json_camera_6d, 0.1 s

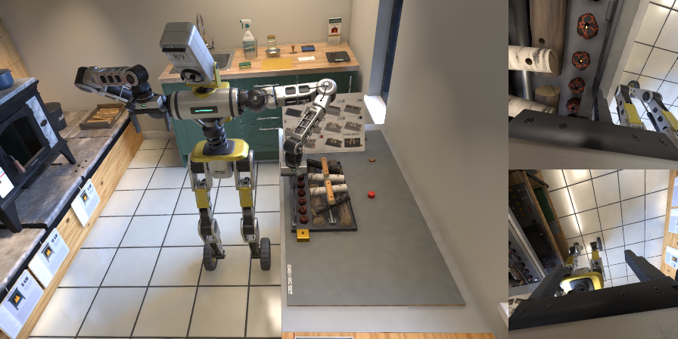R -384 -156 1282, 9 80 60, -99 4 10, 110. L 175 73 1486, 9 80 60, -99 4 10, 6. Base. Camera 1037, -9 -80 -60
{"right": {"position": [-0.384, -0.156, 1.282], "rotation": [-0.057, 0.602, -0.797, -0.994, 0.037, 0.099], "gripper": 0.110}, "left": {"position": [0.175, 0.073, 1.486], "rotation": [-0.055, 0.603, -0.796, -0.994, 0.039, 0.098], "gripper": 0.006}, "base": [0.000, 0.000, 0.000]}

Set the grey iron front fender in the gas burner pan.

{"right": {"position": [-0.384, -0.156, 1.282], "rotation": [-0.057, 0.602, -0.797, -0.994, 0.038, 0.099], "gripper": 0.110}, "left": {"position": [0.169, 0.069, 1.499], "rotation": [-0.047, 0.608, -0.792, -0.995, 0.040, 0.090], "gripper": 0.000}, "base": [0.000, 0.000, 0.000]}
